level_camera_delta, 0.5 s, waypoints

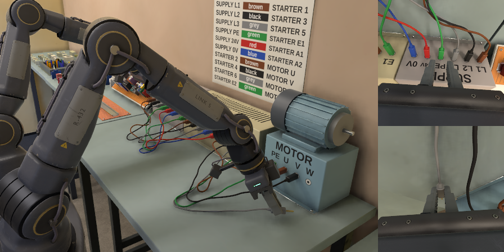R 205 492 670, 50 87 -7, 14 0 99, 12. L -130 392 1247, 42 86 28, -56 1 83, 21. Base. Camera 526, 0 39 92, 100 0 0

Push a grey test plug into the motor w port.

R504435515500438500488 L499500500 B500500500
